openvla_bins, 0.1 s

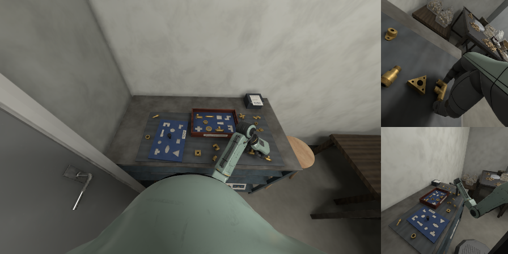R 386 155 779, 1 60 80, 98 17 -14, 32, tips 20 20 148, 20 91 150, 8 52 85, -13 48 75. Base. Camera 1544, 0 -60 -80

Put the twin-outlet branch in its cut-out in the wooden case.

128 126 126 128 128 128 39 128 128 128 128 128 128 128 128 127 128 128 127 128 128 128
